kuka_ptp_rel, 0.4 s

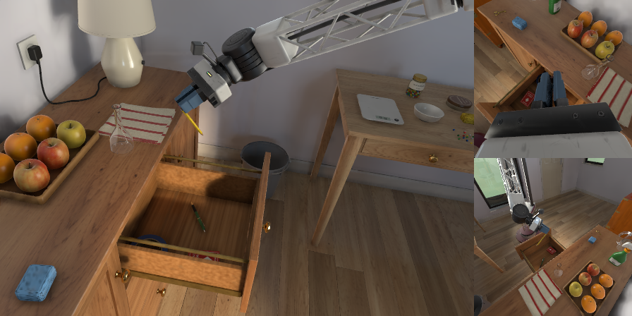R joints -27 26 16 80 74 47 58, 899 593 464, 10 84 -54, 97 4 23, 7. Camera 277 945 874, 59 -51 -62, -59 -80 10

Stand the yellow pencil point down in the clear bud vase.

PTP_REL {A1 0.42, A2 1.72, A3 -0.39, A4 -5.07, A5 16.11, A6 0.47, A7 -0.36}
GRIP(0.3)
